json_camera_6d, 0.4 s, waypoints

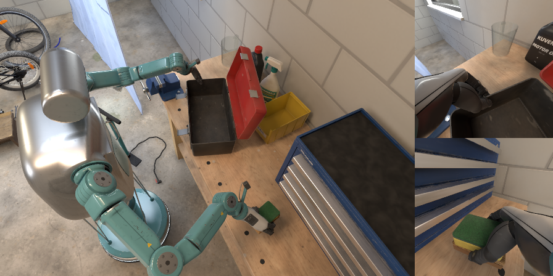R 224 310 1052, 46 16 87, 60 67 -44, 57, tips 15 8 124, 21 79 125, 4 80 125. L -35 -298 1441, 53 63 57, 9 63 -78, 0, tips 15 -40 124, 20 -53 125, 4 -56 125. Camera 2027, 0 -55 -84
{"right": {"position": [0.224, 0.310, 1.052], "rotation": [0.653, -0.727, -0.211, 0.598, 0.667, -0.445], "gripper": 0.057, "thumb": [0.015, 0.008, 0.124], "index": [0.021, 0.079, 0.125], "middle": [0.004, 0.080, 0.125]}, "left": {"position": [-0.035, -0.298, 1.441], "rotation": [0.846, -0.458, -0.272, 0.089, 0.625, -0.775], "gripper": 0.000, "thumb": [0.015, -0.040, 0.124], "index": [0.020, -0.053, 0.125], "middle": [0.004, -0.056, 0.125]}}

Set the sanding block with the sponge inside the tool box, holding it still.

{"right": {"position": [0.162, 0.161, 1.086], "rotation": [0.384, -0.919, -0.083, 0.882, 0.392, -0.262], "gripper": 0.042, "thumb": [0.016, 0.028, 0.123], "index": [0.021, 0.066, 0.123], "middle": [0.004, 0.072, 0.123]}, "left": {"position": [-0.035, -0.298, 1.441], "rotation": [0.846, -0.459, -0.271, 0.090, 0.623, -0.777], "gripper": 0.000, "thumb": [0.017, -0.057, 0.117], "index": [0.020, -0.044, 0.121], "middle": [0.004, -0.049, 0.122]}}
